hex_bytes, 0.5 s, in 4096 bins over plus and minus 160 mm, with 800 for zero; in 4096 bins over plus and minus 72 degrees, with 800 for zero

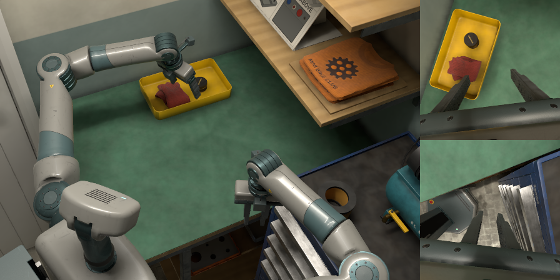R 165 1257 718, 0 100 0, 100 0 -5, 34. L -48 1280 1260, 22 94 26, 77 0 -63, 100. Base. Camera 1449, 2 78 62, 100 -3 0

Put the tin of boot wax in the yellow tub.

done
